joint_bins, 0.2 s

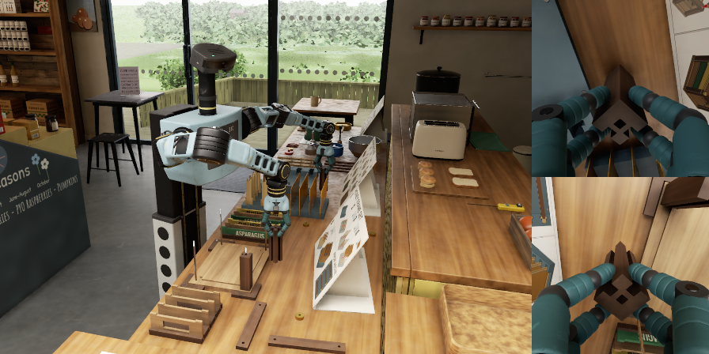R joints 111 27 -122 118 -82 63 55, 375 -73 962, 0 0 -100, -88 -47 0, 10, tips 19 -12 130, 19 14 131, -19 13 130, -19 -11 131. L joints 119 99 -143 43 -75 71 -56, 200 766 894, 1 0 -100, 100 1 1, 16, tips 19 15 131, 19 -17 131, -19 -17 131, -19 18 131. Torso joints 754. Base. Camera 1038 -1304 1676, -46 81 -35, 87 50 0

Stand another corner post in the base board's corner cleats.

128 128 128 128 128 128 128 0 128 128 128 128 128 128 128 128 128 128 128 128 128 128 128 128 128 128 128 15 128 126 128 128 130 128 128 130 128 128 126 128 128 128 128 128
